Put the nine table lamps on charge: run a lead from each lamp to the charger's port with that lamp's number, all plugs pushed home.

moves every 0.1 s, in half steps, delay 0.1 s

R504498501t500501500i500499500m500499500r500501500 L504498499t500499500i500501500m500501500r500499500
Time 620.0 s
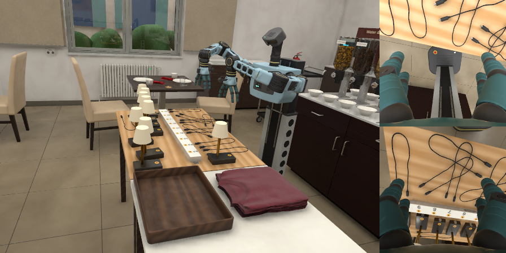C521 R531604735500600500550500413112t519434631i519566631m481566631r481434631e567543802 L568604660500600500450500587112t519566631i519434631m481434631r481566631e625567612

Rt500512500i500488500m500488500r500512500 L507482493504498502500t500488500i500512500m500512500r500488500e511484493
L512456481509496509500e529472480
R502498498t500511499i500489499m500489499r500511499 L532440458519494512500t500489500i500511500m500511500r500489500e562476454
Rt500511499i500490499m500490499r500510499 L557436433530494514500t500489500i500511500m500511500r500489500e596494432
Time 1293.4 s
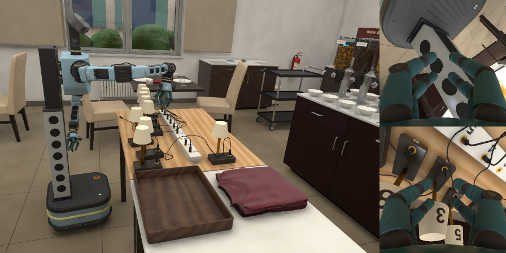C521 R466615655492598481581495442028t518478631i519522631m481522631r481478631e415568612 L285748734521563425582447477017t519517631i519483631m481484631r481517631e288638772

R444424529526458489500t500503499i500496499m500495499r500504499
R440438530528458489500t500498501i500502501m500503501r500498501
R433450534529460492500t500496502m500506502r500494502
R427458537531460492500
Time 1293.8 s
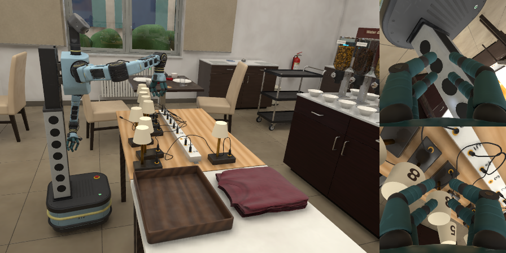C521 R457604660502600494592496461023t518480631i519519630m481519631r481481630e411566604 L285748734521563425582447477017t519517631i519483631m481484631r481517631e288638772

R422466542533462494500
R417472546535462494500
R413480549537462497500
R409486551536464499500
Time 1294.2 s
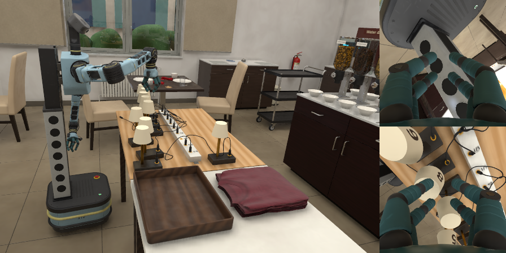C521 R445600668505599513598497481026t518479631i519521631m481520631r481479631e407567597 L285748734521563425582447477017t519517631i519483631m481484631r481517631e288638772

R406492552536464501500
R404496554538464501500
R402498556540464503500
R402500556540464505500e474510470
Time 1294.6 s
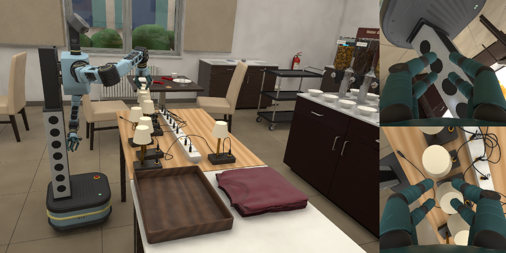C521 R431598677502595532600498500026t518479631i519521631m481521631r481479631e403569591 L285748734521563425582447477017t519517631i519483631m481484631r481517631e288638772

R402502556539464507500
R404504556539466509500
R406506554539466509500
R410510555541466511500
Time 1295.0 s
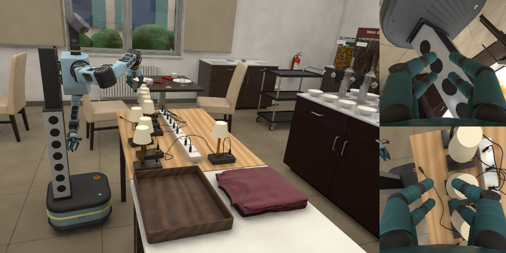C521 R416599686492586550598499518026t518479631i519521631m481521631r481479631e399571588 L285748734521563425582447477017t519517631i519483631m481484631r481517631e288638772

R415516551541468513500
R419524550540468515500
R423536547542472518500
R432548544542474518500
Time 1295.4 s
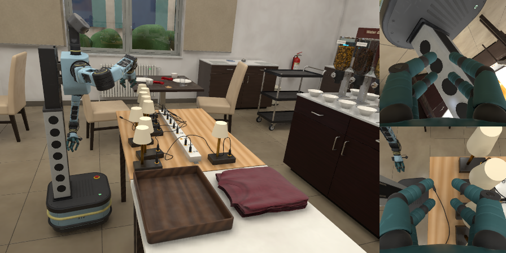C521 R404601694478575563594500533026t518479631i519521631m481521631r481479631e398573586 L285748734521563425582447477017t519517631i519483631m481484631r481517631e288638772

R441568539544476520500
R449588534544478522500
R460612527542484522500
R471630520538490519500
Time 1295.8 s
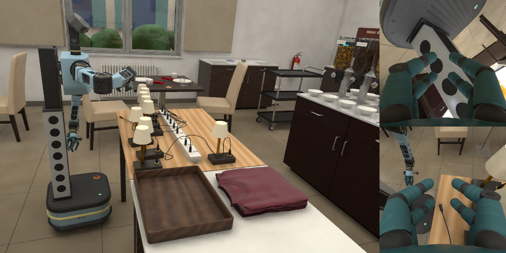C521 R395612700462556574589500546026t518479631i519521631m481521631r481479631e397579586 L285748734521563425582447477017t519517631i519483631m481484631r481517631e288638772

R482644512532496516500e508556515
R489648507524498513500
R496638501517502510500
R498622500511502507500
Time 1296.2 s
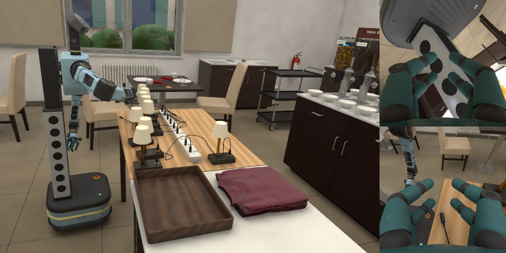C521 R392635703454537581587500549026t518479631i519521631m481521631r481479631e399590589 L285748734521563425582447477017t519517631i519483631m481484631r481517631e288638773

R498598498507502505500
R498578498506502503500
R498550498
hold
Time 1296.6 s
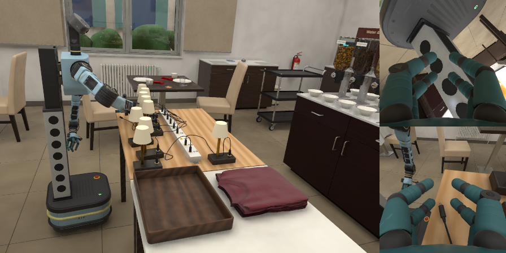C521 R392649703454532583587500549026t518479631i519521631m481521631r481479631e400597591 L285748734521563425582447477017t519517631i519483631m481484631r481517631e288638773

hold
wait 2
R500500500
R500502500
R500518500500498500500
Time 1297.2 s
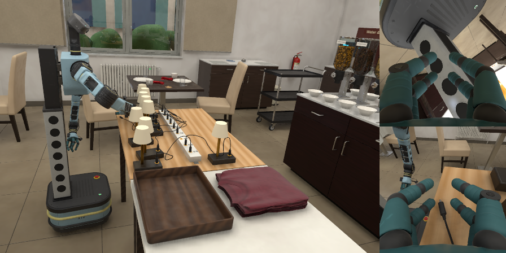C521 R392650703454532583588500548026t518479631i519521631m481521631r481479631e399598592 L285748734521563425582447477017t519517631i519483631m481484631r481517631e288638773

R500534500500496500500
R500542500e498530514
R500542500e494530511
R498534500e491528507
